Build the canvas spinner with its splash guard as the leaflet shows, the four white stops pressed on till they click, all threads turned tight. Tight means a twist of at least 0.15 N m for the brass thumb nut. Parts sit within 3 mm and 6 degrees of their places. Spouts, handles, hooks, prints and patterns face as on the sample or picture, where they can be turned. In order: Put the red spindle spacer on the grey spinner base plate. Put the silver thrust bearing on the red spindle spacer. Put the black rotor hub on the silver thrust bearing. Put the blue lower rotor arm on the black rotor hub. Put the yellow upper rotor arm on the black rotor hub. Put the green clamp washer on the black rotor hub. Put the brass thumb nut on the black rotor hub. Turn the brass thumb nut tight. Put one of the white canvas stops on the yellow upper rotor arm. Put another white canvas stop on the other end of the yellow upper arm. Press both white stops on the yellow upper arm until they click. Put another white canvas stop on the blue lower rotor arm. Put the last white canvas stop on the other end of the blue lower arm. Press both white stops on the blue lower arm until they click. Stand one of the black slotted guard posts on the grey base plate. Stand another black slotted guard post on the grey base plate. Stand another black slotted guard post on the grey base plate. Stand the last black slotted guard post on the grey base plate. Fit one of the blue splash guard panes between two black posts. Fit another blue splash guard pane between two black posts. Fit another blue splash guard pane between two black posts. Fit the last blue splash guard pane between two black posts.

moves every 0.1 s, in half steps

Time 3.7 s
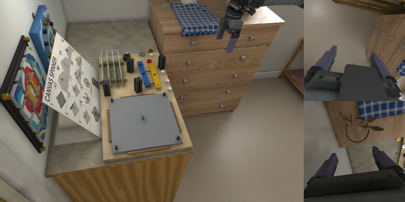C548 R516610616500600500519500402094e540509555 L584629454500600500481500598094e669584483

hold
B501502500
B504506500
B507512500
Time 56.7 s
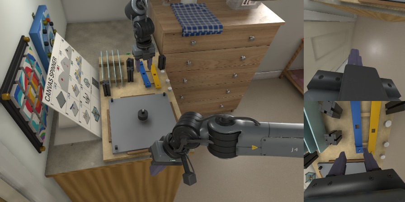C548 R495664452500600500595500531047e512553515 L505654318463593493591537518000e607572295

R501524570500510500500
R500532549500506500497
R499542530
R498546518
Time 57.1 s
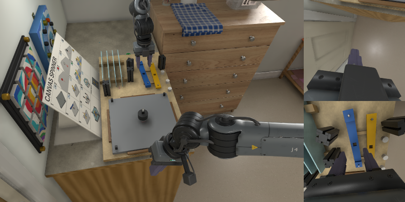C548 R495671464500600500597500525046e515550518 L505654318463593493591537518000e607572295

R500540507
R501530502
R502516499
hold
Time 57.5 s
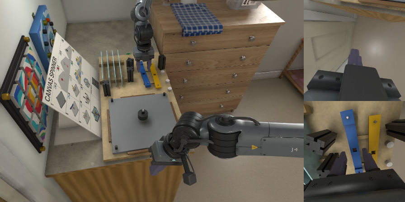C548 R495678465500600500597500526044e516554516 L505654318463593493591537518000e607572295

R500500503
hold
R500500500
hold
R500504500
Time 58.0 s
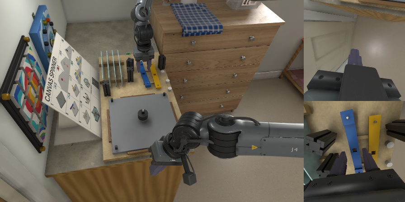C548 R495678465500600500597500526044e516554516 L505654318463593493591537518000e607572295

R500512500
R502520499
R502526499
R500528500
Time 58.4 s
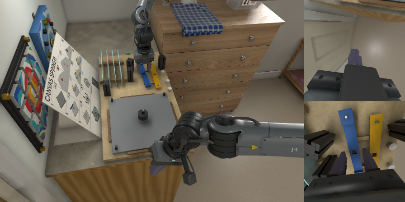C548 R495682465500600500597500526044e516556514 L505654318463593493591537518000e607572295

R500524500
R502514499
hold
hold
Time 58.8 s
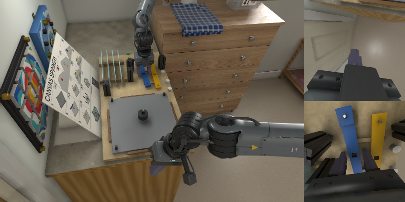C548 R495686465500600500597500526044e516558512 L505654318463593493591537518000e607572295

R500500500502500499460
R500500500502500499460
R497500500500500500460
hold
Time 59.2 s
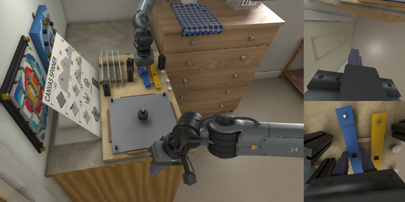C548 R495686465500600501597500526028e516559512 L505654318463593493591537518000e607572295

R500500500500500500472
hold
hold
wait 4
R500488500
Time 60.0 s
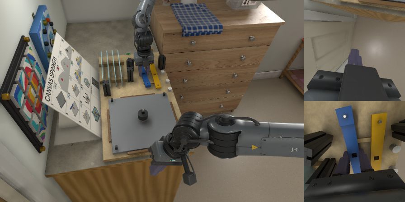C548 R495685465500600500597500526028e516559512 L505654318463593493591537518000e607572295

R500472500
R498452497
R499440491e492466523
R499436478
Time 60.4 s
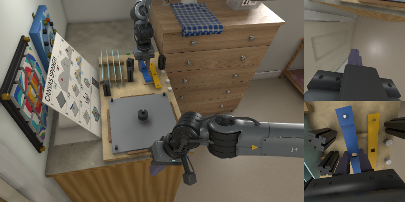C548 R495674464500600501597500526028e515553516 L505654318463593493591537518000e607572295

R500440466
R500450448
R500458434500502500500
R500466414500504500500
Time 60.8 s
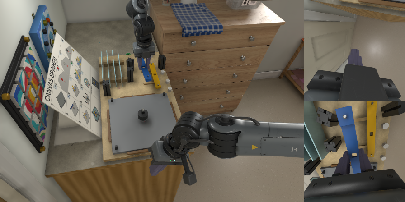C548 R495663451500600500597500524028e513553515 L505654318463593493591537518000e607572295

R501474401
R501478394499502498500
R501480394500504500500
R501480397e464550415
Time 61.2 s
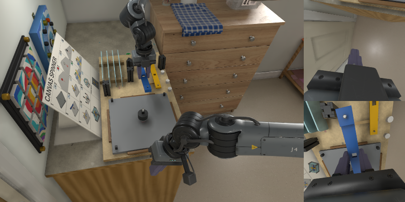C548 R496658428500600500598500522028e508564502 L505654318463593493591537518000e606572295

R502478396502502499500
R499478395e458534402
R501478394499504498500e443512398
R500480400e430492398
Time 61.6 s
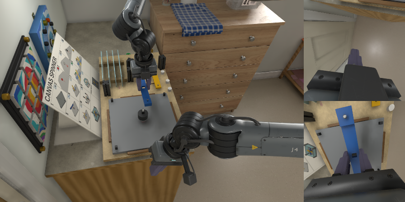C548 R496654405501600500598499520028e497571480 L505654318463593493591537518000e607572295

R500484410500502500500e434482400
R501502426500502500500e454484417
R502520447e472488439
R501538470500502500500e486494463
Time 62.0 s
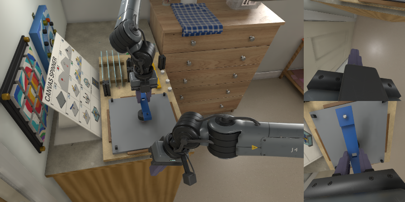C548 R496656390500600501598499519028e487567462 L505654318463593493591537518000e606572295

R498548487e499502481
R500544497
R503532500
R500516500
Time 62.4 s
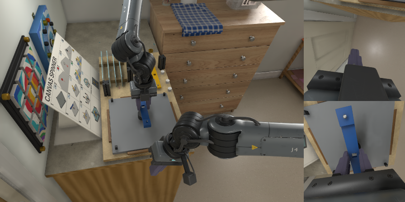C548 R496664389501600501598499519028e487569459 L505654318463593493591537518000e607572295

hold
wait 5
R501500502
R501502502500498500500
R501504502
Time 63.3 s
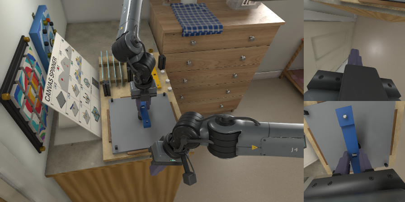C548 R496665389500600501598499519028e488569459 L505654318463593493591537518000e607572295

R500506500
R500508500
R500508500
R500510500
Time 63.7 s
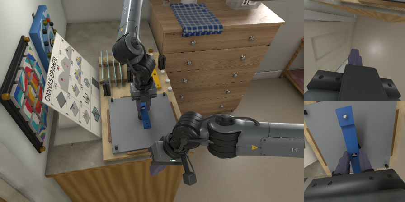C548 R496666389500600501598499520028e488569459 L505654318463593493591537518000e607572295

R500510500
R500510500
R498510501
R500510500
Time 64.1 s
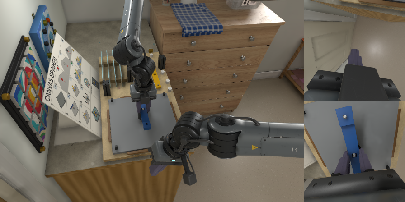C548 R496669390500600501598499520028e489570458 L505654318463593493591537518000e607572295

R500510500
R500512500
R500512500
R502510499
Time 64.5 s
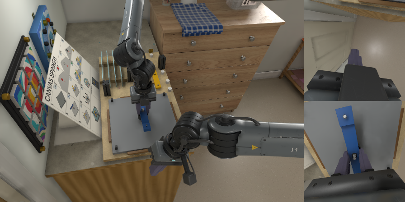C548 R496671390500600501598499520028e489570458 L505654318463593493591537518000e607572295

R500510500
R500510500
R500508500
R502506499
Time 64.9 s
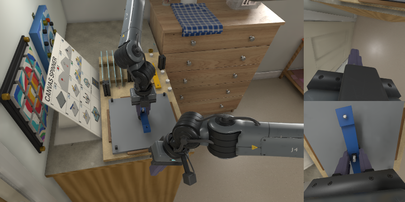C548 R496673390500600501598499520028e490571457 L505654318463593493591537518000e607572295

R500502500
hold
hold
R500500500
R500500500500500500512
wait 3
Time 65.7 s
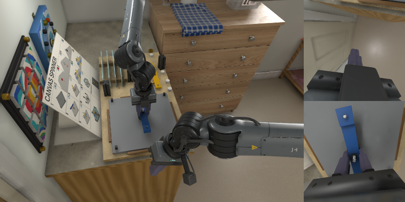C548 R496673390500600501598500520036e490571457 L505654318463593493591537518000e607572295

hold
R500498500
hold
hold
hold
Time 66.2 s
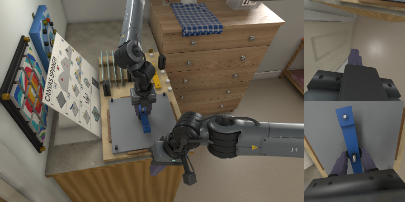C548 R496673390500600501598500520040e490571457 L505654318463593493591537518000e607572295

R500488500
R501474502
R502460513
R505454528
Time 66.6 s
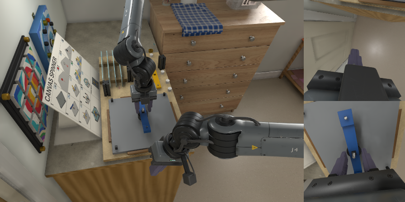C548 R497668391500600500598500520040e489570460 L505654318463593493591537518000e607572295

R509466555
R514486576
R519500592e507478586
R519506599500500500503e511472592
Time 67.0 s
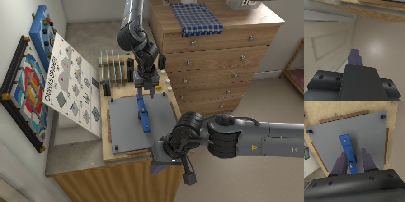C548 R499663406500600501598500520040e489566475 L505654318463593493591537518000e607572295

R518508602e520470594
R521508603e526466592
R520508601e528462588
R518508602e530458584
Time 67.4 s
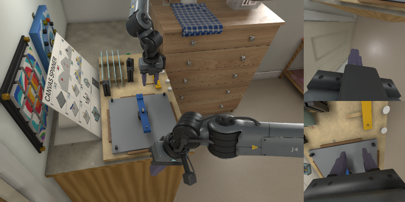C548 R503665429500600500598500519043e494558496 L505654318463593493591537518000e607572295

R518508602
R520506601
R519508597
R516512589
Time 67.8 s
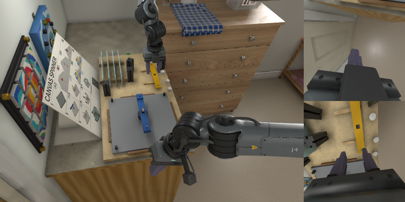C548 R507666448500600501598500520043e502549512 L505654318463593493591537518000e607572295

R512520570
R510530552
R507540531
R503546518
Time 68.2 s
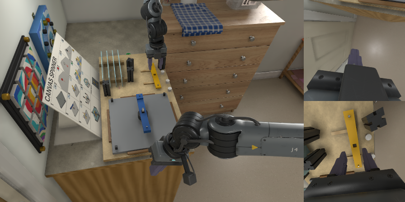C548 R510673463500600501598500519043e507546516 L505654318463593493591537518000e607572295

R502542506
R500530503e494516485
R500516500e493508490
hold
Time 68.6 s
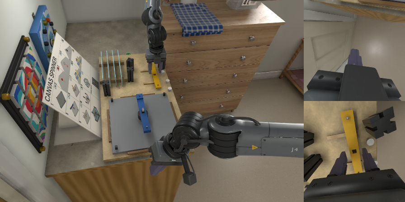C548 R510680464500600500598500520043e506550513 L505654318463593493591537518000e607572295

hold
hold
R500510500498502501500
R502522499
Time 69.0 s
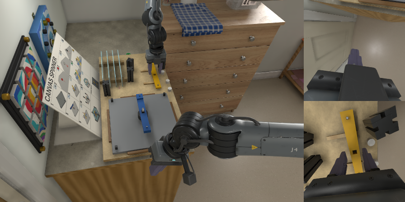C548 R510682464500600500598500519043e506551513 L505654318463593493591537518000e607572295

R502526499
R499522498
R498514501
hold
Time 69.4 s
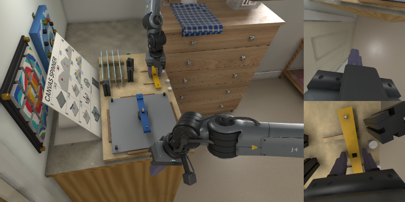C548 R510686464500600500598500519043e506554511 L505654318463593493591537518000e607572295

hold
R500500500500500500460
R500500500500500500460
R502500499500500500460
hold
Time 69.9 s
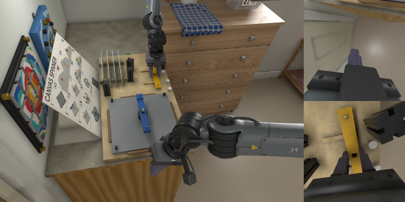C548 R510686464500600500598500519028e506554511 L505654318463593493591537518000e607572295

R500500500500500500468
hold
hold
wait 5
R500486500
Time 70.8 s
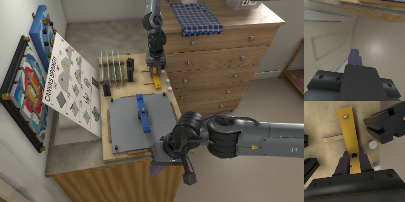C548 R510686464500600500598500519027e506554511 L505654318463593493591537518000e607572295

R500472500
R498456494
R496446483
R494454477500496500500
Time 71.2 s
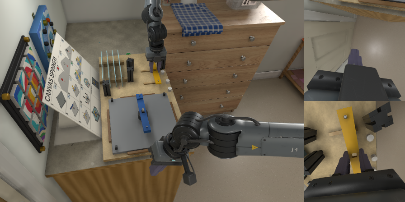C548 R509675462499600500598501519027e506549515 L505654318463593493591537518000e607572295

R497468475499490498500
R496480471500478500500
R494484467500470500500e476502483
R492486457500466500500
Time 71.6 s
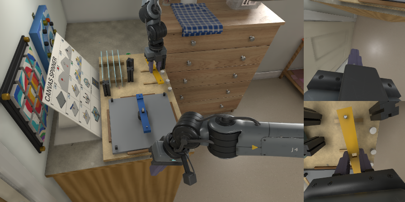C548 R508671455500600499593501536027e503548513 L505654318463593493591537518000e607572295

R489484446500464500500
R490482441502464499500
R488482442502464499500
R488482442500464500500
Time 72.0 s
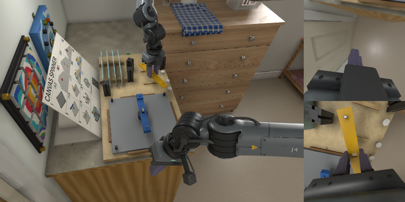C548 R506667444500600500581500558027e497551506 L505654318463593493591537518000e607572295

R490480441500466500500
R489480439500466500500
R487482440500464500500
R488484442500464500500e465508447
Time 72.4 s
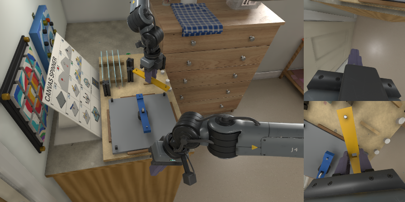C548 R504663429500600500560500580027e490554496 L505654318463593493591537518000e607572295

R490482441500464500500e464506445
R490480441500464500500e467506443
R490482441500466500500
R487482440500466500500
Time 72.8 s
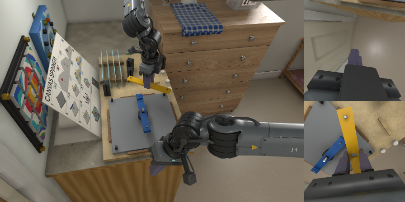C548 R501659416500600500536500593027e483555483 L505654318463593493591537518000e607572295

R488482442500464500500
R488482442500464500500
R490482441502464499500
R488482442500466500500
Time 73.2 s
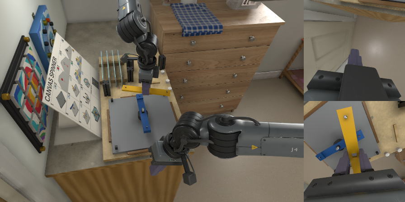C548 R499655403500600500509500600027e478555470 L505654318463593493591537518000e607572295

R491482445500466500500
R492488457500466500500
R493496466500468500500
R495508472500478500500
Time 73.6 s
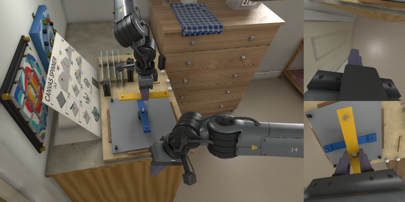C548 R497653394500600500484500599027e475554459 L505654318463593493591537518000e607572295

R495520469500488500500
R498536477
R498548490
R499544498
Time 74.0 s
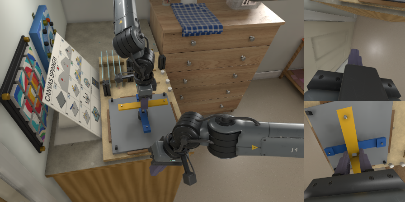C548 R497661390500600500481500598027e477557453 L505654318464593493591537518000e607572295

R500530500
R500516500
hold
hold
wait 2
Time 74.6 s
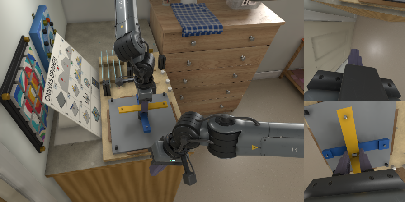C548 R497664390500600500481500598027e478559453 L505654318463593493591537518000e607572295

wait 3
R499502498
R499504498499498498500
R500506500
R501508502e498498497
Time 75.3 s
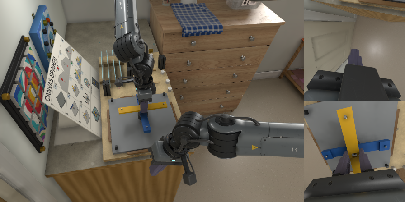C548 R496666390501600500480501598027e478559453 L505654318463593493591537518000e607572295

R502508499
R499508498
R498510501
R501510502
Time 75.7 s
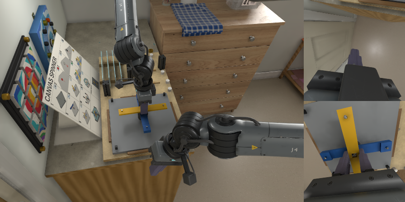C548 R496667389501600500480501598027e478559452 L505654318463593493591537518000e607572295

R500510500
R500510500
R500508500
R500508500
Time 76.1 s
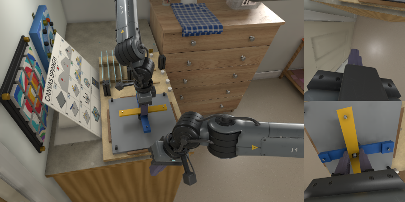C548 R497670389501600500480501598027e479560451 L505654318463593493591537518000e607572295

R500510500
R500510500
R499508498
hold
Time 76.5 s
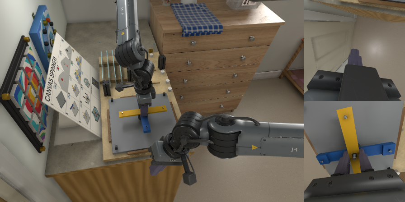C548 R496671390501600500480501598027e479561451 L505654318463593493591537518000e607572295

R502502499
R502502499498500501500
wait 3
R500500500500500500513
hold
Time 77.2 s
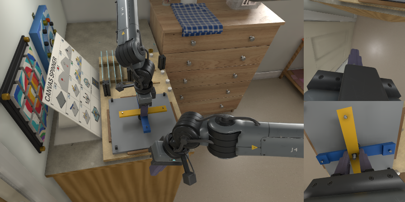C548 R496671390500600499480501598027e479561451 L505654318463593493591537518000e607572295

R500498497
hold
R500500500
hold
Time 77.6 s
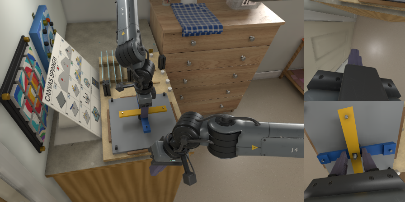C548 R496671389500600499480501598040e479561451 L505654318463593493591537518000e607572295

hold
hold
R500486500
R500470503
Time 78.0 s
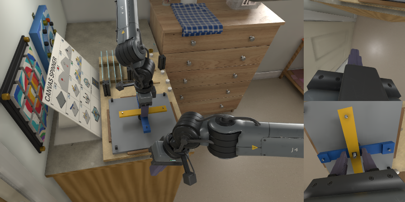C548 R497669389500600499480501598040e479560451 L505654318463593493591537518000e607572295

R495458513
R494454526500502500500
R494466533500510500500
R492484537500518500500
